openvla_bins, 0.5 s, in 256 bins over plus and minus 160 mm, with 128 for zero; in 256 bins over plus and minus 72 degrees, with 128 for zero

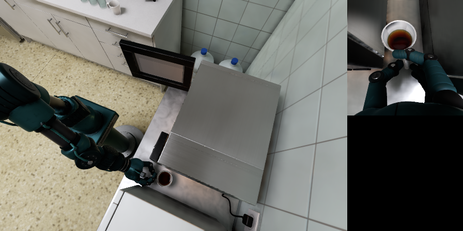R -108 290 765, 64 51 57, -39 86 -33, 13, tips 0 -13 144, 35 -13 126, 12 19 148, -12 18 148, -35 22 147. Camera 1752, 0 -35 -94

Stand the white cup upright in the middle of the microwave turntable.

128 128 128 128 128 128 0 128 134 126 128 128 128 128 128 128 128 125 127 128 128 128
